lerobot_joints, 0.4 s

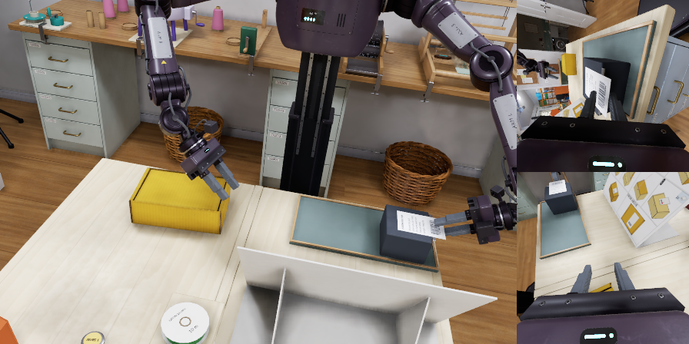R joints 78 51 -108 81 -24 28 53, 576 -151 140, 20 71 -67, 97 -25 2, 42. L joints 66 44 -121 30 -30 88 -74, 506 375 89, -3 -87 -50, 2 50 -87, 23. Torso joints 906. Base. Camera 1419 40 804, -81 -12 -57, -19 98 8
{"right_j1.pos": 77.7, "right_j2.pos": 50.7, "right_j3.pos": -107.6, "right_j4.pos": 81.0, "right_j5.pos": -24.4, "right_j6.pos": 27.9, "right_j7.pos": 53.2, "right_grip.pos": 38, "left_j1.pos": 66.1, "left_j2.pos": 44.1, "left_j3.pos": -120.7, "left_j4.pos": 30.3, "left_j5.pos": -30.2, "left_j6.pos": 87.7, "left_j7.pos": -73.8, "left_grip.pos": 21, "t1.pos": 905.7, "forward.pos": 0.0, "left.pos": 0.0, "turn_left.pos": 0.0}

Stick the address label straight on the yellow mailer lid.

{"right_j1.pos": 77.7, "right_j2.pos": 50.2, "right_j3.pos": -107.6, "right_j4.pos": 80.4, "right_j5.pos": -24.5, "right_j6.pos": 28.1, "right_j7.pos": 53.3, "right_grip.pos": 38, "left_j1.pos": 65.6, "left_j2.pos": 43.3, "left_j3.pos": -120.8, "left_j4.pos": 28.7, "left_j5.pos": -29.5, "left_j6.pos": 88.6, "left_j7.pos": -73.1, "left_grip.pos": 0, "t1.pos": 905.4, "forward.pos": -0.1, "left.pos": -0.2, "turn_left.pos": 0.0}
